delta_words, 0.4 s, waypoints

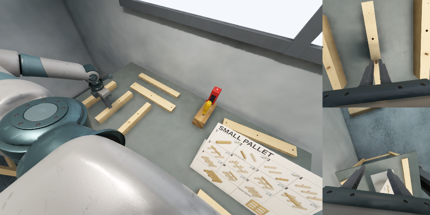R 656 450 -106, 0 100 0, -88 0 -48, 76. L -346 654 493, 0 100 0, 80 0 -60, 16. Base. Head 37 54. Camera 729, 0 81 59, 100 0 0

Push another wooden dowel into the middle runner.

R right 0 tipaway 0 L left 10 up 9 away 9 tipaway 0 B500500500
